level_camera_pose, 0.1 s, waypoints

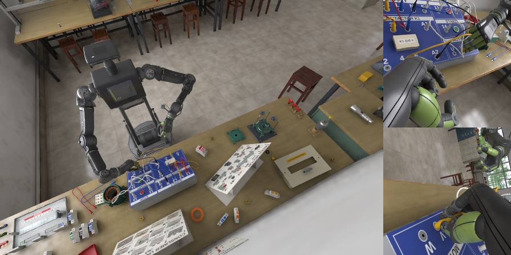R -423 1153 365, 53 85 -5, 36 -18 92, 0, tips 13 45 123, 20 61 128, 3 50 125, -13 47 122, -28 49 109. L -290 1086 614, -77 63 -12, -18 -3 98, 12, tips 17 -28 106, 17 -66 108, 6 -43 74, -10 -40 66, -21 -39 59. Base. Camera 2018, -4 86 51, 100 4 0
R394788341553585495536482592000t500500500i500500500m500500500r500500500l500500500 L427772403423563488482497598012t500500500i500500500m500500500r500500500l500500500 B500500500

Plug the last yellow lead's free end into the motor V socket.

R395789342552585495537483591000t504517493i499478493m501495498r500502500 L428772403423563488482497598013 B500499500
